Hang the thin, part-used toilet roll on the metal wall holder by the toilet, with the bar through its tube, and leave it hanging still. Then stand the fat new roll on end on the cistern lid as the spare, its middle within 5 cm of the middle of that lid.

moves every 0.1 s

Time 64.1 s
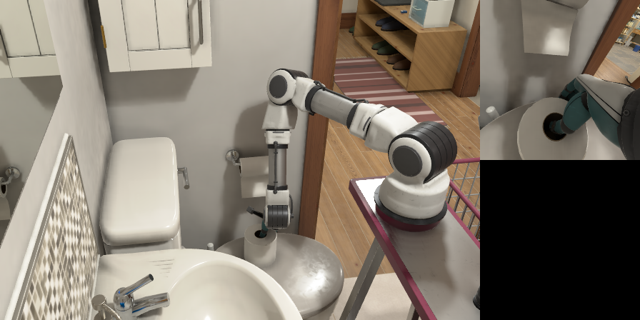C533 R521778556470595514542500591039t515519624i521573625m504573626r487574622e535645562

Rt500504500i500495500m500495500r500494499
Rt500504500i500495500m500495500r500494500
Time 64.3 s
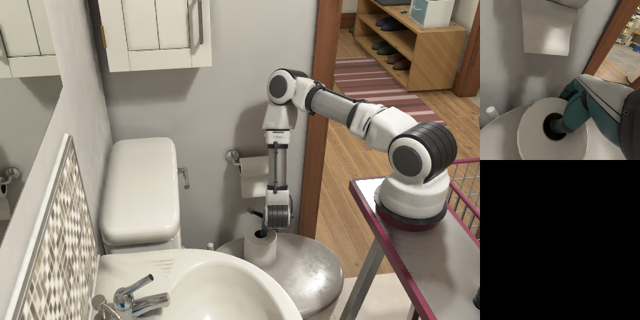C533 R521778556470595514542500591034t515521624i521570625m504570626r487570621e535645562

Rt500499500i500495500m500494500
Rt500503499i500498499m500499499r500494500
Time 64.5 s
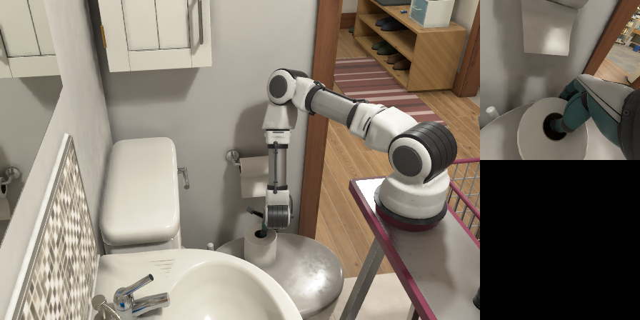C533 R521778556470595514542500591032t515521625i521568626m504568626r487567622e535645562

Rt500509498i500497499m500499499r500496500
Rt501516497i500495499m500499499
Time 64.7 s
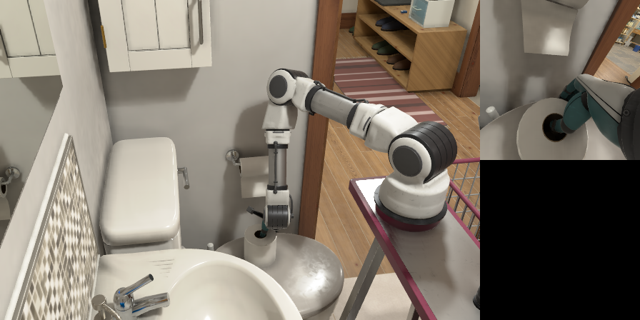C533 R521778556470595514542500591031t515521624i521568625m504568625r487564622e535645562

Rt501516497i500493499m500496499
Ri500492498m500495498r500497499
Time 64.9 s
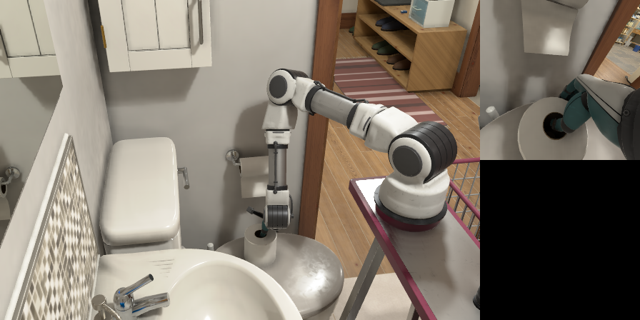C533 R521778556470595514542500591030t515523624i521568626m504568625r487564622e535645562

Ri500491497m500494498
hold
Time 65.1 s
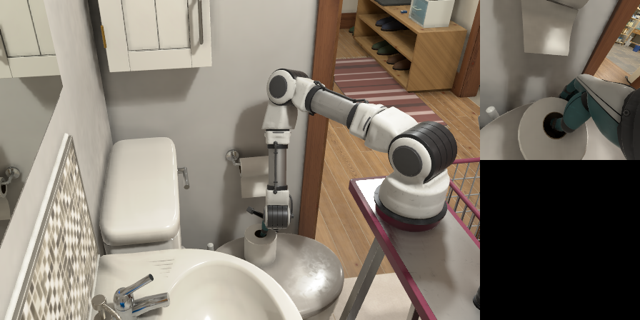C533 R521778556470595514542500591028t515523624i521567625m504567625r487563622e535645562

Ri499492498
R500497499
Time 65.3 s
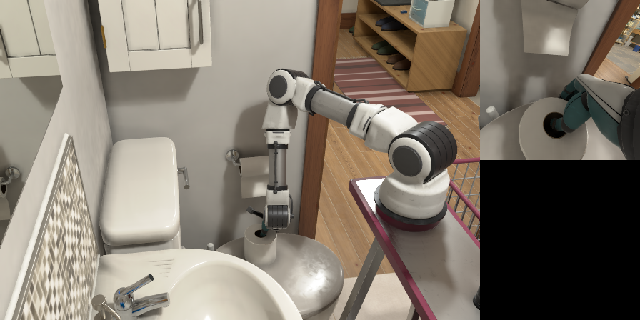C533 R521778556470595514542500591028t515523624i521567625m504567625r487563621e535645562

R499489499
R497478498
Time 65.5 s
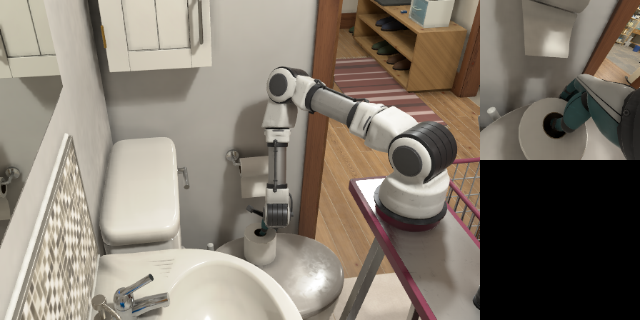C533 R520775556470595514542500591028t515523624i521566625m504566625r487562621e535643562

R494466497499499499500e503468498
R491457496499497499500e505458497
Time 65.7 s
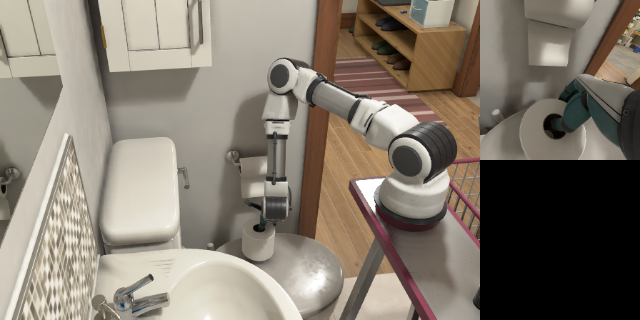C533 R518767555471595513541500591027t515524624i521566625m504566625r487562621e535637562

R488451496499496499500e505452493
R484449496499495499500e506449490
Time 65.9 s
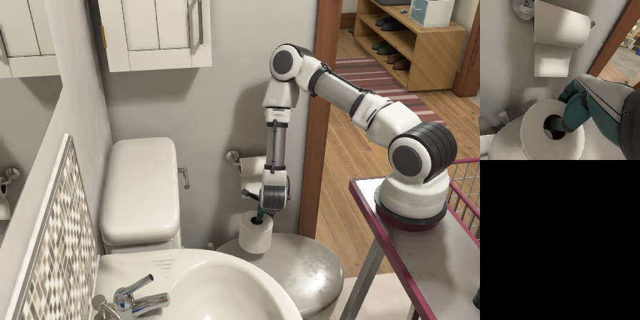C533 R515757554471595511538500592027t515524624i521566625m504566625r487562621e536626560

R482449496499494499500e507449487
R480448494499494499500e509449484
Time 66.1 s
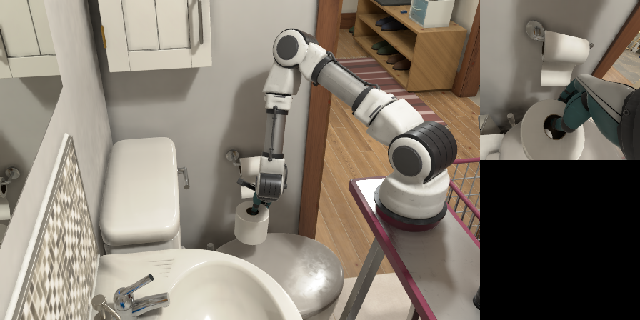C533 R511747553472595509534501594027t515524624i521566625m504566625r487562621e538615558

R480449493500495499500e510452482
R480449494500495499500e512453481
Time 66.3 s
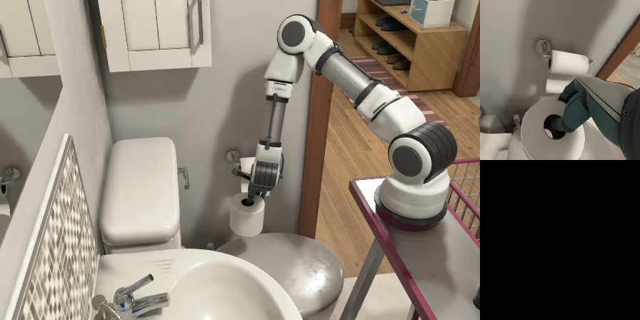C533 R507736552472596509530500595027t515524624i521566625m504566625r487562621e540605554

R480449494500495499500e514454479
R481449493500495499500e515457479
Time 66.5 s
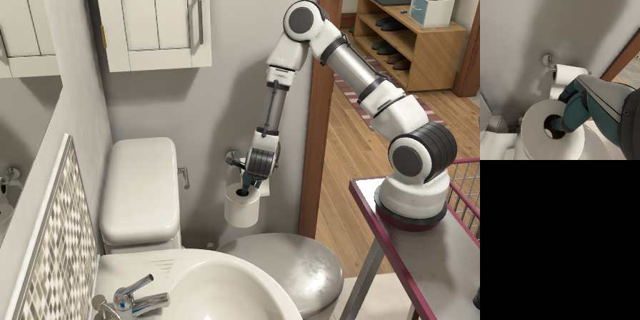C533 R503726551473596508527500596027t515524624i521566625m504566625r487562621e543595549

R481449492500495500500e517459478
R481449493500496500500e519461478
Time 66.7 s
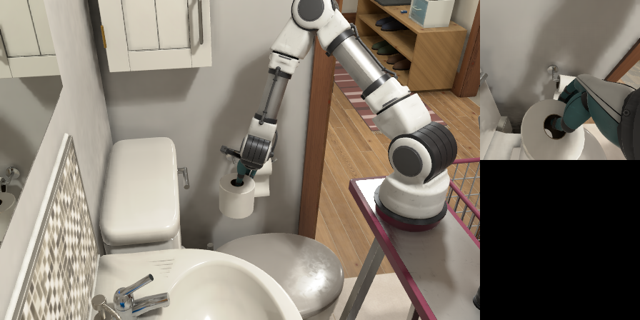C533 R498715549473596507523500597027t515524624i521566625m504566625r487562621e547585545

R482450492500496500500e519465478
R482448492500496501500e520466477
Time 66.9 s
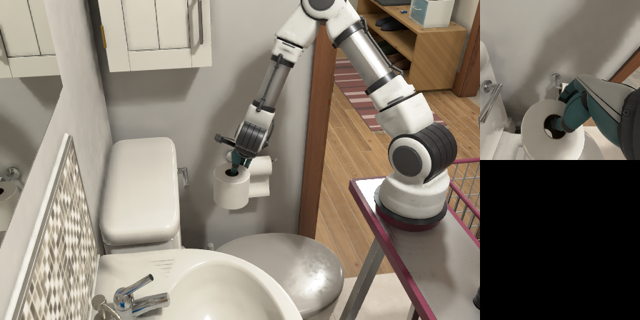C533 R494704547473596506521500598027t515524624i521566625m504566625r487562621e551577540

R482450492500496501500e520470478
R480449492501496501500t500513497m501497500e520473478
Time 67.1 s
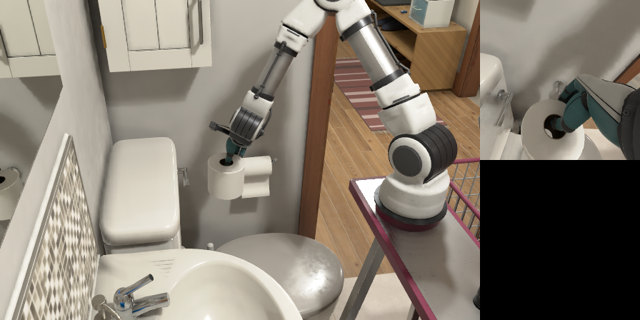C533 R490694546472596505518500598027t515524624i521566625m504566625r487562621e556571535

R479451491500496501500e518477480
R477451490500496501500e517481482
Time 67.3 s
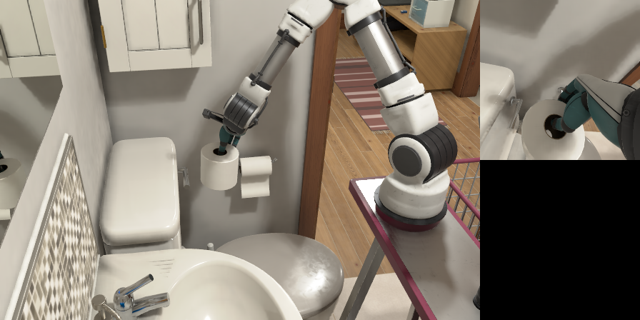C533 R485684544471596505515500599027t515524624i521566625m504566626r487562621e560565530

R474455489500496501500
R470457488500495502500
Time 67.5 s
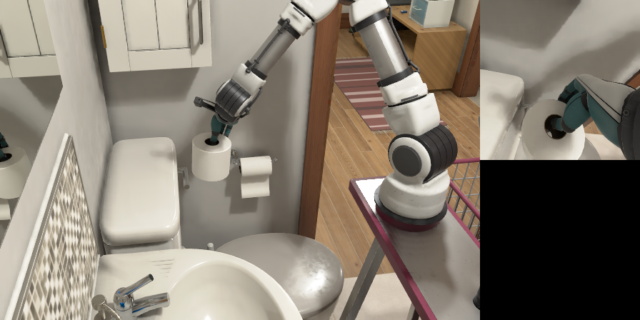C533 R479674541470595504512500599027t515524624i521566625m504566626r487562621e563562527

R465463488499496502500
R460467487499496501500
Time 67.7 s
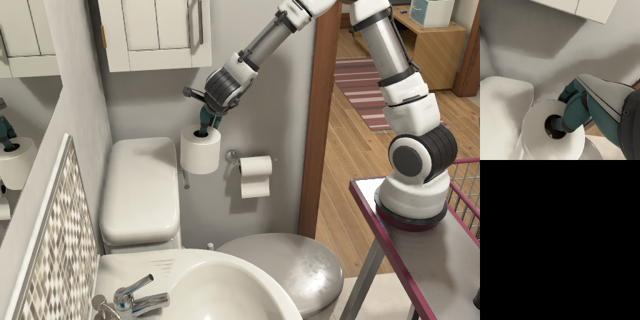C533 R471667539469595502509501600027t515524624i521566625m504566626r487562621e563561524

R456475486499496501500e482511503
R454482485500496502500e475516505
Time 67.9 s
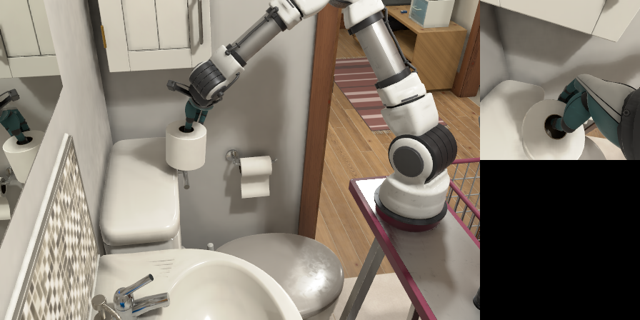C533 R461662536469595501506501600027t515524624i521566625m504566626r487562621e559563524

R451490486500497502500
R450494485500497501500
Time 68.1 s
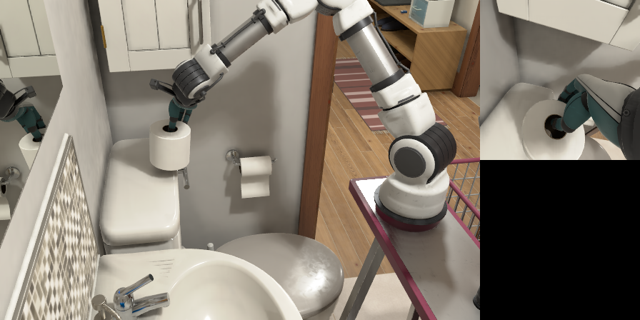C533 R450661532468595500504501600027t515524624i521566625m504566626r487562621e553567525

R450497486500497501500
R453500487501498501500
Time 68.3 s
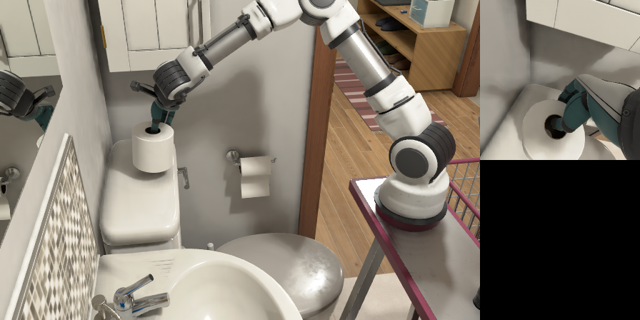C533 R439661530468595499502501600027t515524624i521566625m504566626r487562621e545573524

R463510489
R475519491501499501500
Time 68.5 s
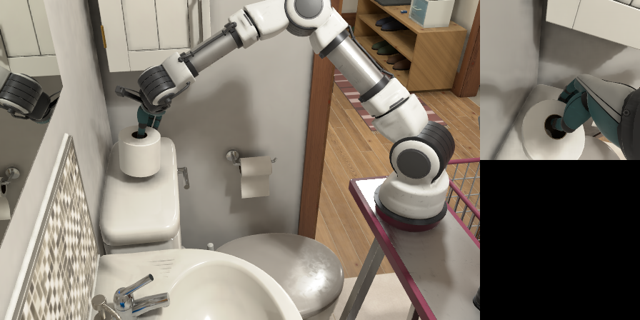C533 R432664527468595500501500600027t515524624i521566625m504566626r487562621e537578523

R488521496
R497516498e491512504
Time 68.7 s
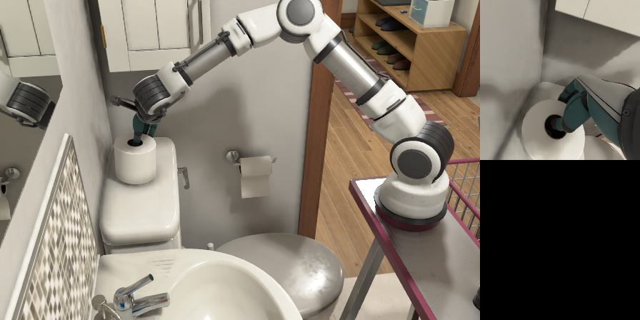C533 R430669527468595500501500600027t515524624i521566625m504566626r487562621e533582523

R500511499500500501500
R501509499
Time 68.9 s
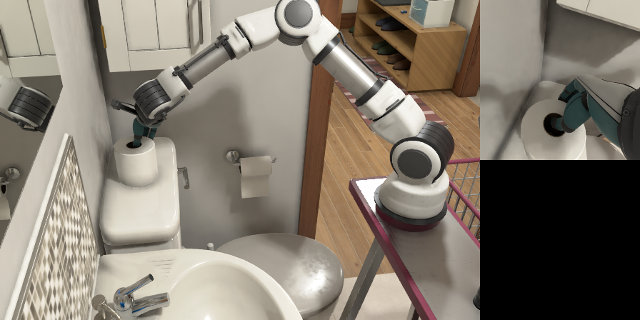C533 R429671527467595500501500600026t515525624i521566625m504566626r487562621e532584523

R502506498
Rm500496498r501498500
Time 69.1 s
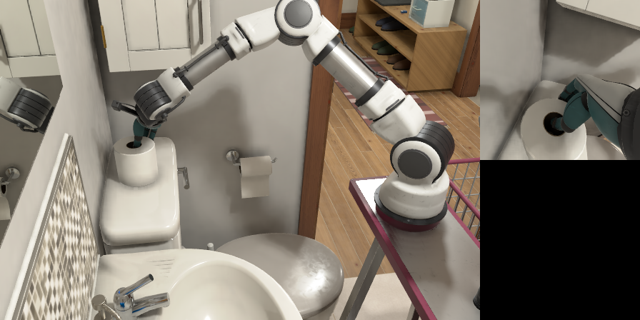C533 R429671527467594500501500600026t516525624i521566625m504566626r487562621e532584523

hold
hold
R501498499500500500500
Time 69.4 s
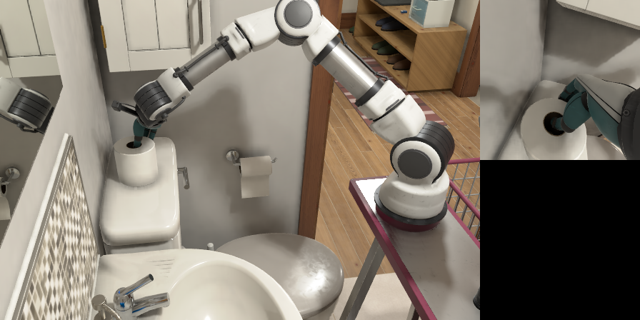C533 R429671527467594500501500600026t516525624i521566625m504566625r488562621e532584523

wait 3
R501498499
hold
hold
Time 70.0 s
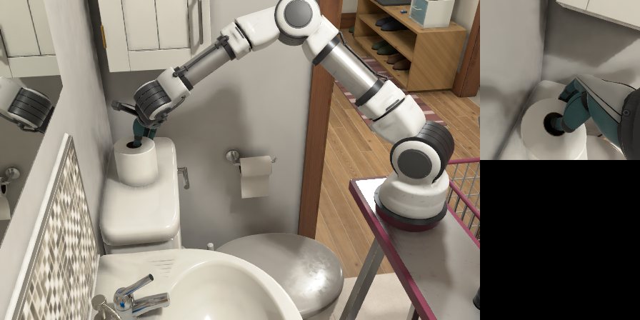C533 R429671527467594500501500600027t516524624i521567625m504567625r488562622e532584523

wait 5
Rt499510498i500494499m500497499
Rt500504500i500498500m500499500r500499500
Rt500499500i500501500m500501500r500501500
Rt500497500i500503500m500503500r500503500
Rt500495500i500505500m500505500r500505500
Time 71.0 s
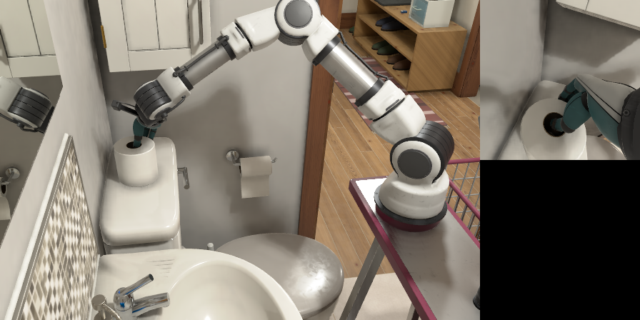C533 R429671527467594500501500600031t516522624i521569625m504568625r488564622e532584523

Rt500485500i500517500m500516500r500520500
Rt500488500i500514500m500514500r500517500
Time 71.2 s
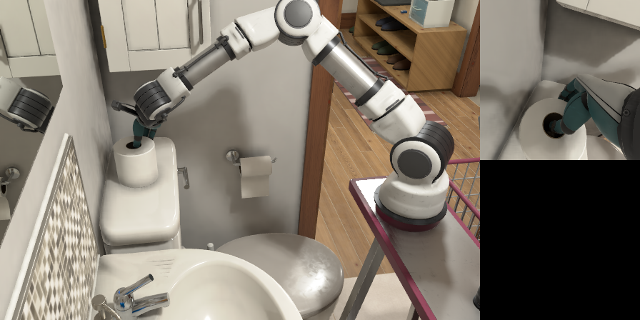C533 R429671527467594500501500600048t516515624i521578626m504577625r488575622e532584523

Rr500515500
hold
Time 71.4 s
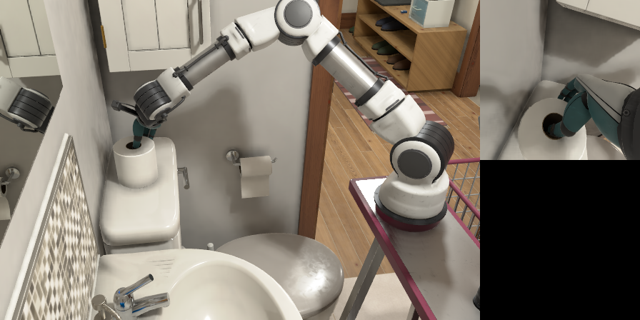C533 R429671527467594500501500600058t516510624i521583625m504583625r488583622e532584523

hold
R501497499
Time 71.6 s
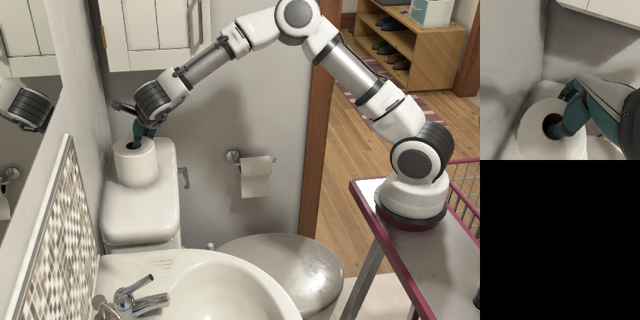C533 R429671527467594500501500600058t516510624i521583625m504583625r488584622e532584523

R501492499t499500500
R502484499
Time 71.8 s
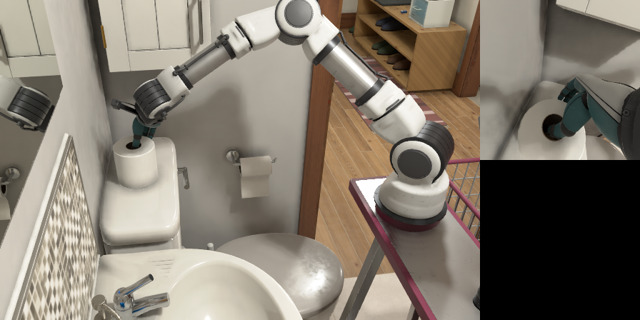C533 R429669527467594500501500600058t515510624i521583625m504583625r488584622e533583523

R503472498
R506462498
